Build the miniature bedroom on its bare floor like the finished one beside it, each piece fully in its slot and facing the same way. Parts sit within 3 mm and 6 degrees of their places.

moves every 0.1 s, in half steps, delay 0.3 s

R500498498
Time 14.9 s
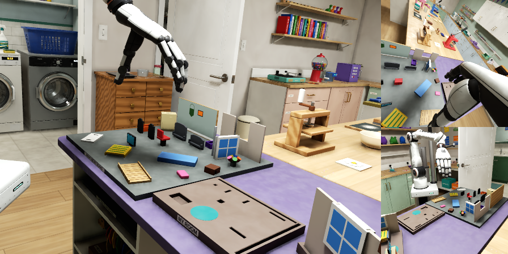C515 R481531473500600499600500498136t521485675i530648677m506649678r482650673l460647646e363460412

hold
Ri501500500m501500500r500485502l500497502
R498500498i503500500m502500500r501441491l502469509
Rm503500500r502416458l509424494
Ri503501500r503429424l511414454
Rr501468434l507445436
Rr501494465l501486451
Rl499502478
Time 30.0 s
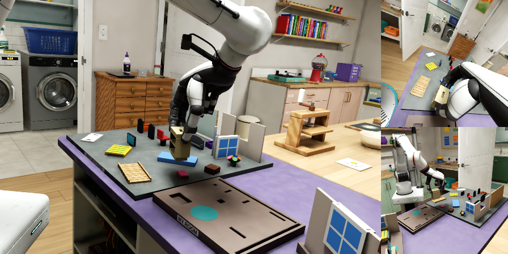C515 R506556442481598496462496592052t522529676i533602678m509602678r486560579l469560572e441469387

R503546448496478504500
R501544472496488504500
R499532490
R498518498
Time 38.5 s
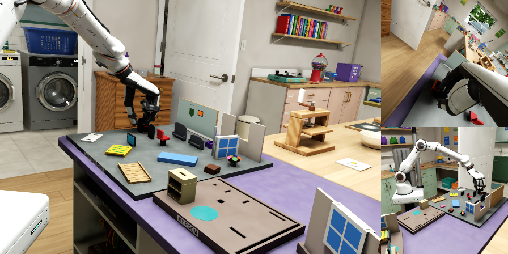C515 R468579551504600502579495561022t521545677i534588678m509587678r486557594l469555585e417480432

Rt500504500i500495500m500494500
Rt500504500i500495500m500494500
Rt500504500i500494500m500494500
Rt500502500i500494500m500499500
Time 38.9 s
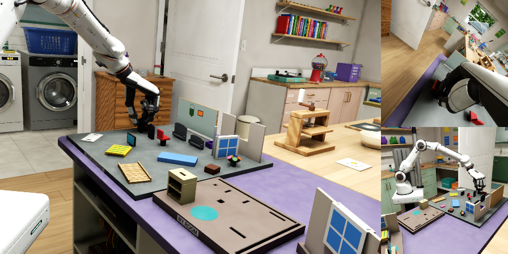C515 R468579551504600502579495561008t522551677i534581678m509579678r486557594l469555585e417480432

Rt500503499i499498499m500497498
Rt501511496i499497498m499495497r500500497l501500497
Rt502518494i498495497m499491496r500500496l501501496
Rt502519494i498492497m499491496r500500496
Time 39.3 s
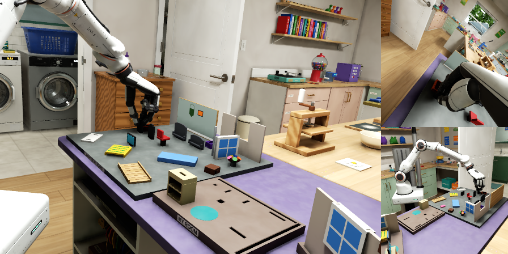C515 R468579551504600502579495561003t521552677i534576679m509577679r486557594l469555585e417480432

R500494498i498491497m499490496r500500496l501501496
R500480498m499490495r500500496
R502460496500498500500r500501496l501501497
R507436487500494500500r500501496l500501497
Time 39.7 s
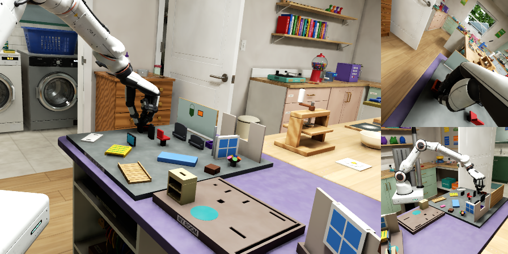C515 R468578551504600502579495561001t522554676i533577678m509576678r486557589l470557580e417480432

R517420472500490500500
R534426445500480500500r500501496l500501497
R546444422500470502500
R553462415500468502500r500501496l500501497
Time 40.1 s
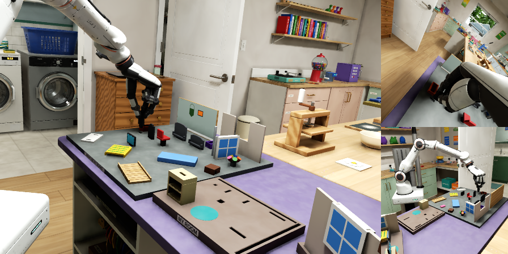C515 R471565547505600503575495565001t522554676i534577678m509576678r486558584l470558576e417475426

R551470419500468500500
R546478422500470500500t501518494r499502498l500501498
R544482426500472502500
R544486428500474502500
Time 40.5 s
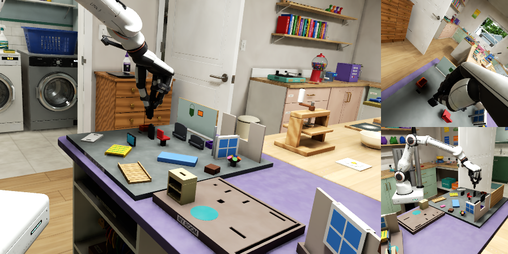C515 R480558532504600503560495580001t522554676i534577678m509576678r486559580l469559573e419467410

R544486428500474502500
R544488426498472502500
R546490424498470500500
R551492419500468500500
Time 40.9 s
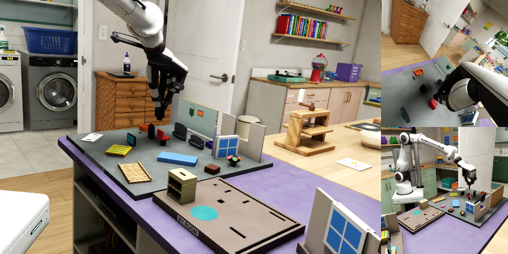C515 R490554516503600505542495591001t521554676i534577678m509576678r486560580l469560572e420464400

R554494411500466502500
R556500407498464502500
R558504404498462502500
R558506404498462502500
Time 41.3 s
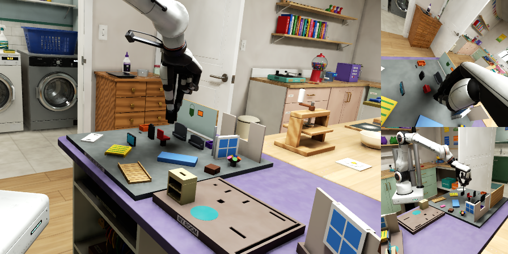C515 R500552499502600505519494598001t521554676i534577678m509576678r486560580l469560572e423464395

R556510403498462502500
R556514403498462502500
R556520403496462502500
R556524405496462502500
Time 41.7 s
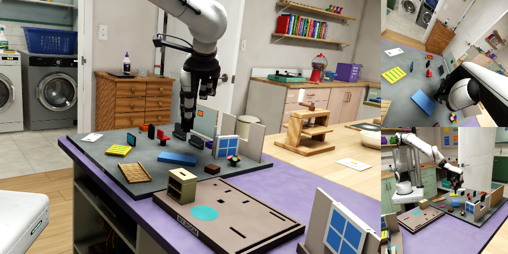C515 R514554476501600506487494599001t521554676i534577678m509576678r485560580l469560572e433466393

R556528405496462504500
R554532407496464504500
R554538407496464502500
R549542415496466502500
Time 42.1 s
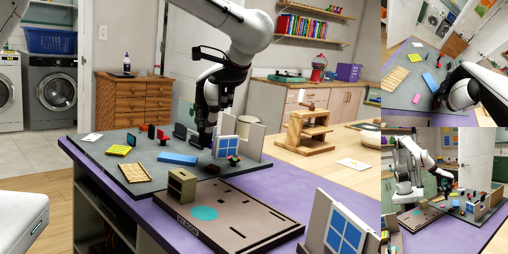C515 R525558458500600506463494593001t521554676i534577678m509576678r485560580l469560572e447473392

R542544426496472502500
R525540454496482502500
R510536477
R501524492
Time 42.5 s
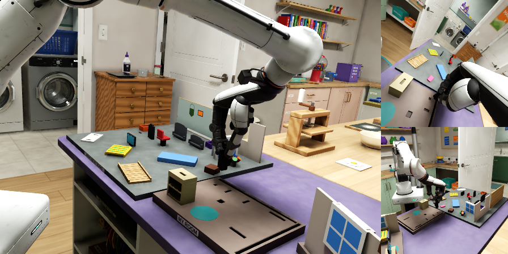C515 R536566440498600506442494581001t521554676i534577678m509576678r485560580l469560572e462483390

R498514496
hold
hold
hold
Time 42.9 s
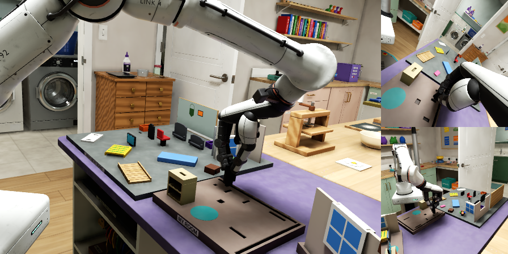C515 R538572438497600505439495579001t521554676i534577678m509576678r485560580l469560572e465486390

R496500498498496498500
R496502498498494498500
R498502498
R498504498498496500500
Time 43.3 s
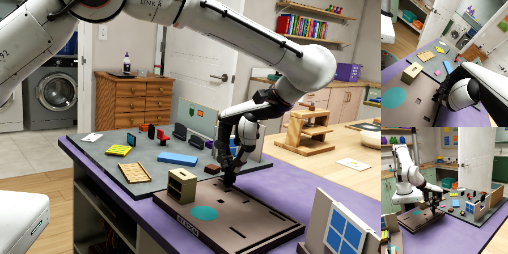C515 R538572437498600504438496579001t521554676i534577678m509576678r485560580l469560572e465487391

R496504498498494500500
R496504500
R498502500500498500500
hold
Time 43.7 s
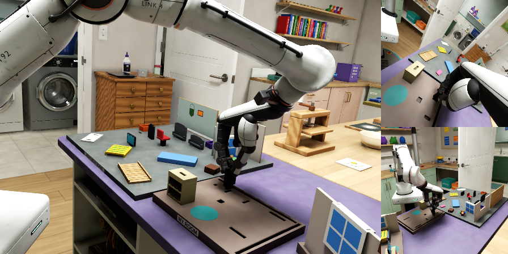C515 R538574437498600502435497576001t521554676i534577678m509576678r485560580l469560572e466487391

R498500498
R498502498
R498504498
R498508498
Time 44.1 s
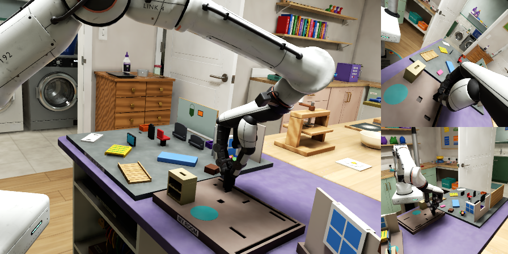C515 R538574437498600502435497576001t521554676i534577678m509576678r485560580l469560572e466488392

R498512498
R498514498
R498508498
hold
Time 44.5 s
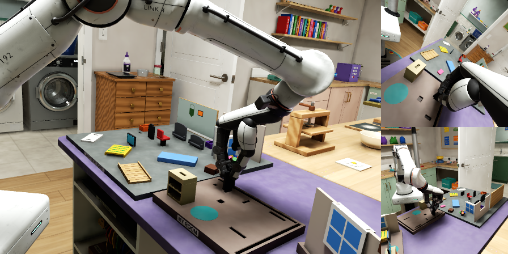C515 R538576437498600502435497576001t521554676i534577678m509576678r485560580l469560572e467488392

hold
Rt500513496i499494498m500493497
Rt500505499i500498499m500498499
Rt500499500i500501500m500501500
Rt500499500
Rt500498500i500502500m500502500
Rt500498500i500502500m500502500
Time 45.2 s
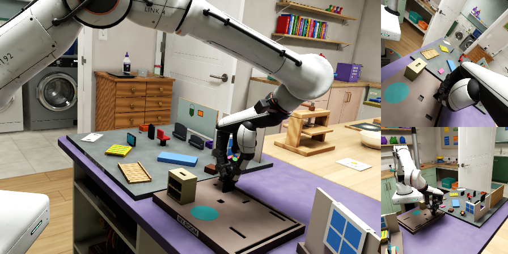C515 R538577437498600502435497576002t521553677i534577678m509576678r485560580l469560572e467489392

Rt500495500i500507500m500508500r500499502l500499502
Rt500494500i500507500m500508500r501496504
Rt500497500r500498508l501497507
Rr500499506l502496506
